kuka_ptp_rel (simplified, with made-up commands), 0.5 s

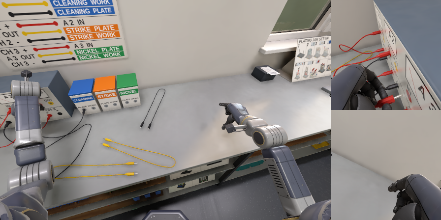R joints 85 36 -79 113 35 -48 12, 535 -276 108, 47 15 -87, 88 0 48, 72, tips 15 -12 123, 16 105 124, 6 44 74, -10 40 66, -21 39 60. L joints 47 56 -25 63 -10 -86 89, 554 625 116, 44 11 -89, 31 -95 3, 1, tips 18 -34 106, 19 -57 108, 7 -44 66, -10 -42 59, -21 -41 53. Torso joints 499. Base. Head 0 46. Camera 114 1 582, 70 0 -72, 0 -100 0

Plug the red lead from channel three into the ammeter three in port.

R: PTP_REL {A1 -0.06, A2 0.02, A3 0.02, A4 -0.05, A5 -0.01, A6 0.01, A7 0.02}
R: GRIP(71.3)
L: PTP_REL {A1 -1.40, A2 2.81, A3 -0.19, A4 -4.60, A5 0.69, A6 -1.09, A7 -1.92}
L: GRIP(0.5)
